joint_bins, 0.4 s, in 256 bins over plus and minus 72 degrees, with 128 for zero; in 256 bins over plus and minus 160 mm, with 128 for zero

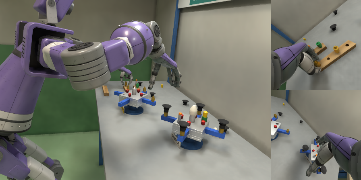R joints 107 94 -63 124 -99 71 -148, 433 -369 251, 0 0 -100, 100 0 0, 96, tips 15 -12 123, 21 106 124, 4 106 125, -13 107 122. L joints 108 43 -99 53 108 -39 -24, 677 313 46, 0 0 -100, -91 41 0, 28, tips 15 -25 124, 23 -67 126, 6 -68 126, -10 -40 66. Torso joints 420. Base. Camera -81 -939 468, 53 79 -31, 84 -54 6

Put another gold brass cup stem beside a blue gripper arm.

128 128 128 128 128 128 128 255 128 128 128 128 128 128 128 128 128 128 128 128 128 128 128 128 128 128 128 33 128 124 128 128 135 128 128 133 128 128 128 128 128 128 128 128
